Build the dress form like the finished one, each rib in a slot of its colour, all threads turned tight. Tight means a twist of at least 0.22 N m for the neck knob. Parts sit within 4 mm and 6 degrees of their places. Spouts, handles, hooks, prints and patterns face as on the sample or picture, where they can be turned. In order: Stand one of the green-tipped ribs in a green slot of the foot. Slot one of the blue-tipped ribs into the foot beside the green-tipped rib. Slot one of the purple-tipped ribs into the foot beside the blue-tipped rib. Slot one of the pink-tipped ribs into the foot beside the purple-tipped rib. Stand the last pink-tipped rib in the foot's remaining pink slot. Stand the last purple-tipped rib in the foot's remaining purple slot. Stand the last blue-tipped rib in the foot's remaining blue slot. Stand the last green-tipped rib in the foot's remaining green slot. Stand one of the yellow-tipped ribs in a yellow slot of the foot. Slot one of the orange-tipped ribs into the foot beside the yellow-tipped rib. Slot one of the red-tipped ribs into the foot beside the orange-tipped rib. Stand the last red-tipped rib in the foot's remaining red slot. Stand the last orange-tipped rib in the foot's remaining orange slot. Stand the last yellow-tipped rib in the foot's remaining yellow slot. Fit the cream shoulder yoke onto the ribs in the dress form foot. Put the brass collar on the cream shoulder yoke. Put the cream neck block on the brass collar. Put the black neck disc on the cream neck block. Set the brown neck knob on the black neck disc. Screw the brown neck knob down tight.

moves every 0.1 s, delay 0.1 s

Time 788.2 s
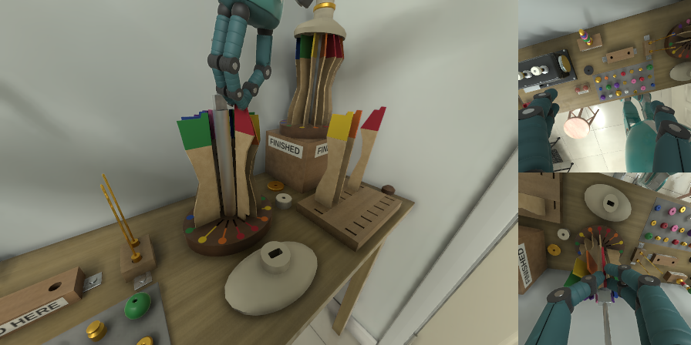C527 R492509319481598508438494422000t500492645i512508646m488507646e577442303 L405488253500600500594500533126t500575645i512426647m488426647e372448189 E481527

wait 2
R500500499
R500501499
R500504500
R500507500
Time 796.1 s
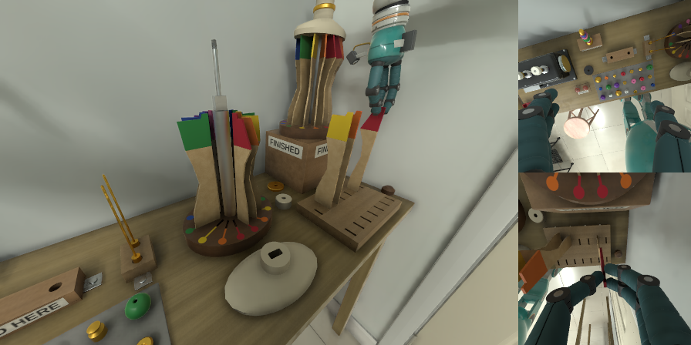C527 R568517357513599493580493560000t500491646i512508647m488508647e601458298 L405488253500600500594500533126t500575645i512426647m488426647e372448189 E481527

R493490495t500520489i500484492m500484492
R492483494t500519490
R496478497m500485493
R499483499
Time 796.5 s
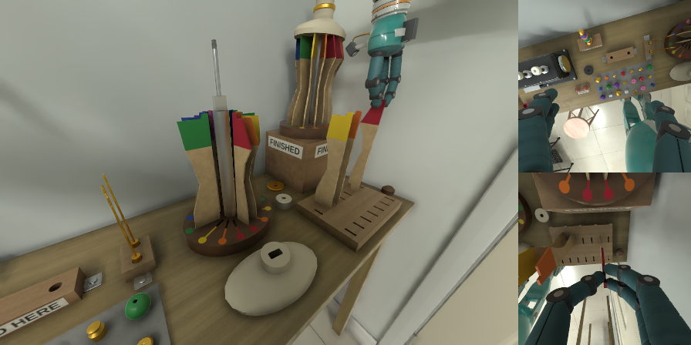C527 R566511355514599493580493560000t500492645i512507646m488507646e601457298 L405488253500600500594500533126t500575645i512426647m488426647e372448189 E481527

R500492500
hold
hold
hold
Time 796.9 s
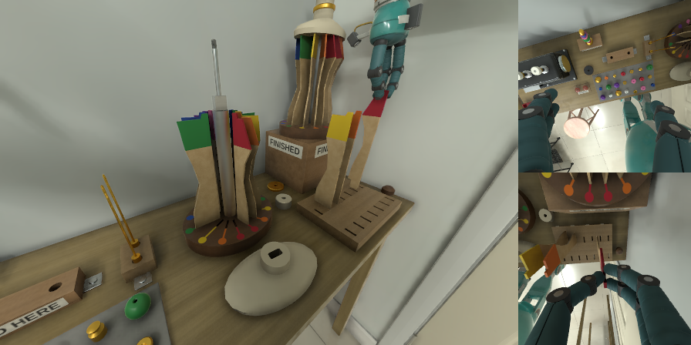C527 R566508355513599493580493560000t500492645i512507646m488507646e601455297 L405488253500600500594500533126t500575645i512426647m488426647e372448189 E481527

R498497496500505499500
R496495491500511499500
R493495485500518498500
R491497481501523497500
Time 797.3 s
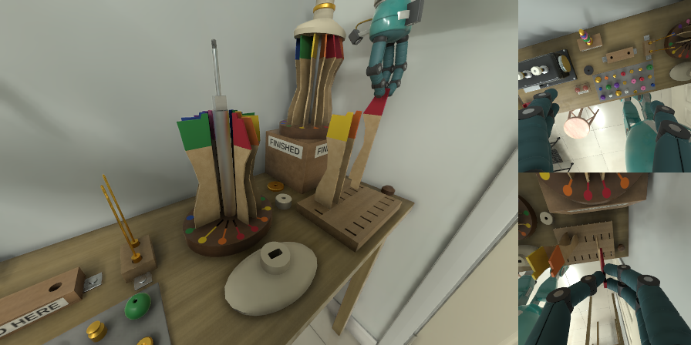C527 R565507352514599492586492550000t500492645i512507646m488507646e601455297 L405488253500600500594500533126t500575645i512426647m488426647e372448189 E481527

R489497479502526497500
R488497479501527498500
R487498479500527499500
R487498480500528499500
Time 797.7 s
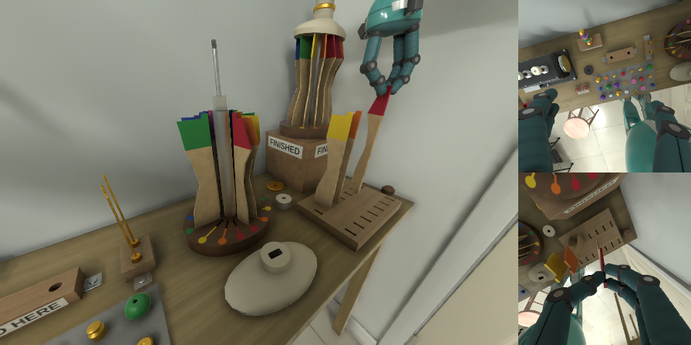C527 R561506344514598489598488519000t500492645i512507646m488507646e603453296 L405488253500600500594500533126t500575645i512426647m488426647e372448189 E481527

R487498481500528500500
R486498481499528500500e504495496
R485499481499528500500e503493496
R484498481499528500500
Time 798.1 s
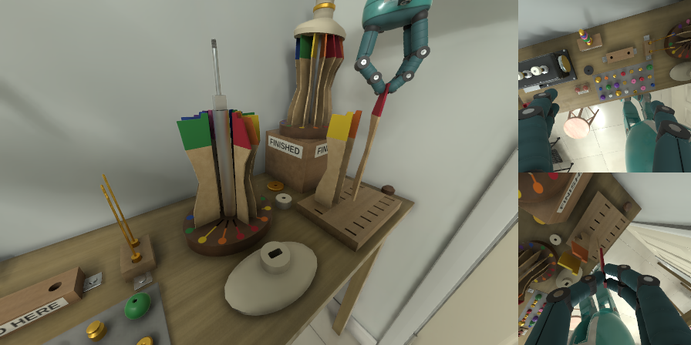C527 R554505335508598484595488473000t500492645i512507646m488507646e605452294 L405488254500600500594500533126t500575645i512426647m488426647e372448189 E481527

R483497481499528501500
R481499482499527501500
R479499482500527501500
R478499483500528500500
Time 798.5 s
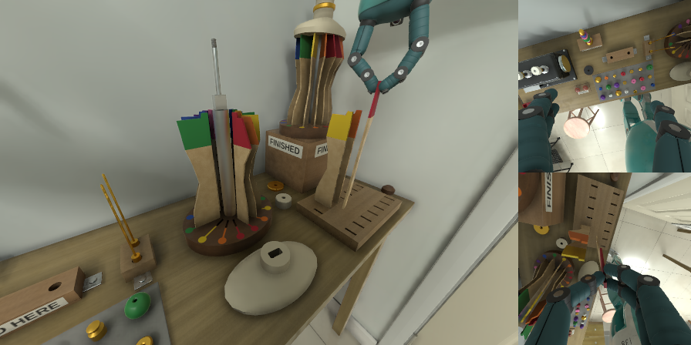C527 R547504327500598481580489441000t500492645i512507646m488507646e606450293 L405487253500600500594500533126t500575645i512426647m488426647e372448189 E481527

R478499483499528500500
R476499483499528501500
R475499484499528501500
R474499485500528501500
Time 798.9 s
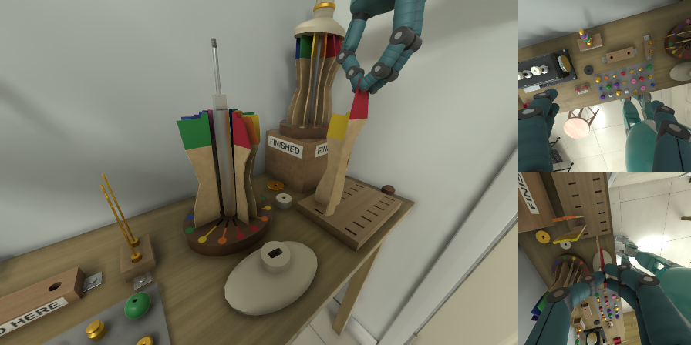C527 R536504319491598483545489411000t500492645i512507646m488507646e607449292 L405487253500600500594500533126t500575645i512426647m488426647e372448189 E481527

R473499485500528501500
R472499485500528501500e492491502
R471500486499528501500
R470499487500528501500
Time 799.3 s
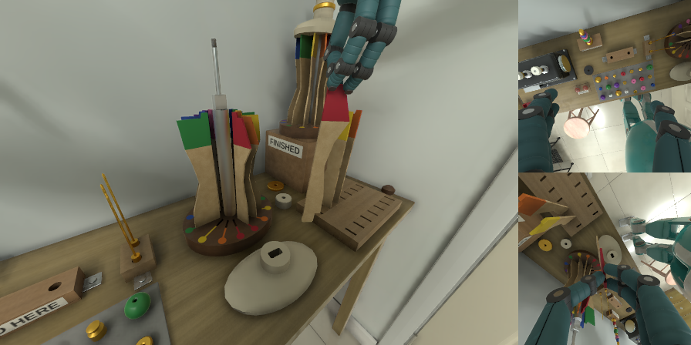C527 R525503313484598488510490401000t500492645i512507646m488507646e604446293 L405487253500600500594500533126t500575645i512426647m488426647e372448189 E481527

R470500488500527501500
R470500489500527501500
R470501492500528500500
R469501495500528500500
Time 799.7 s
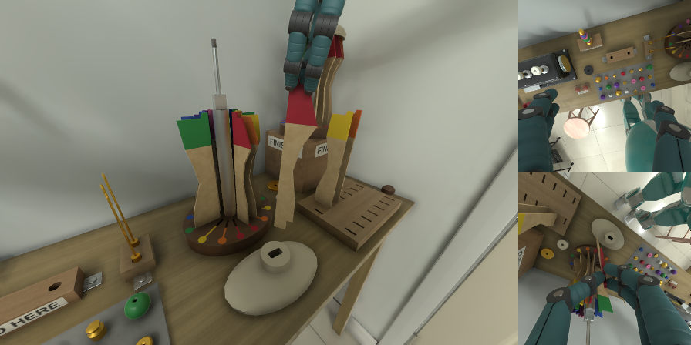C527 R510503307479598497466490407000t500492645i512507646m488507646e598444296 L405487253500600500594500533126t500575645i512426647m488426647e372448189 E481527

R469502498500528501500
R470502502500528501500
R472503508500528501500
R474504513500527501500e470493506
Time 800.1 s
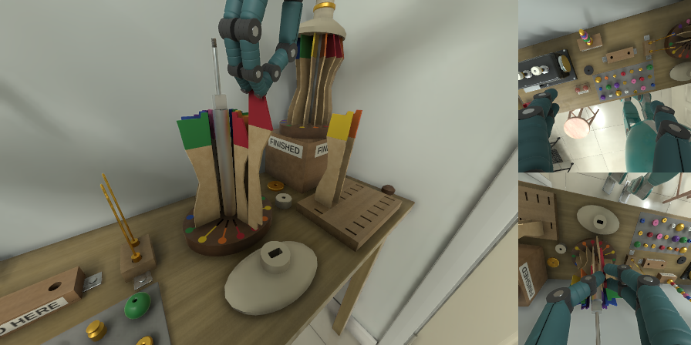C527 R497504307479598506431489429000t500492645i512507646m488507646e586441300 L405487253500600500594500533126t500575645i512426647m488426647e372448189 E481527

R478507516500524500500
R483508517500519500500
R489509513501512500500
R494510508500506500500
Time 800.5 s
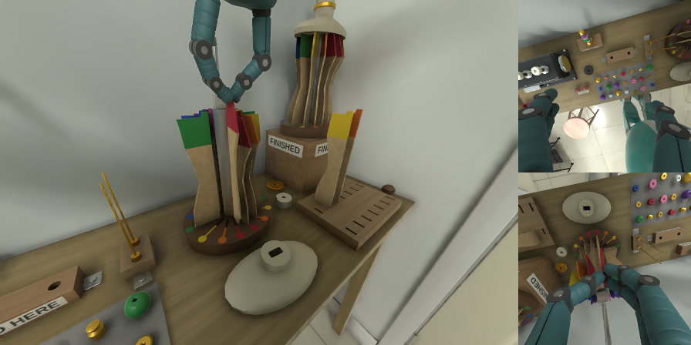C527 R488507314482598512412489454000t500492645i512507646m488507646e574439302 L405487253500600500594500533126t500575645i512426647m488426647e372448189 E481527

hold
R500502501
R500500500501500501500
hold
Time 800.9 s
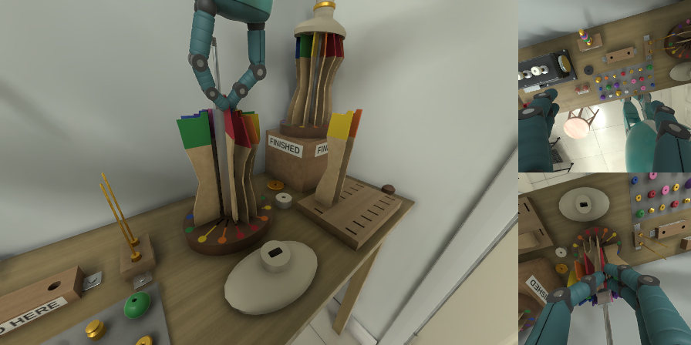C527 R487509316482598513410489457000t500492645i512507646m488507646e572440303 L405487253500600500594500533126t500575645i512426647m488426647e372448189 E481527

R501500500500500500500
hold
hold
R501501499
R501503498
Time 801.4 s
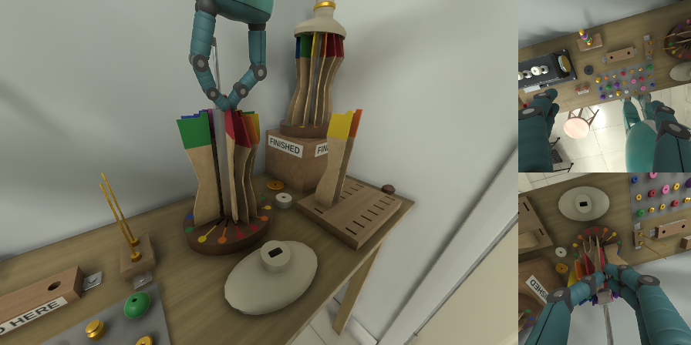C527 R487509316481597513410489457000t500492645i512507646m488507646e572440303 L405487253500600500594500533126t500575645i512426647m488426647e372448189 E481527

R501505498
R500507499
R500505500
hold
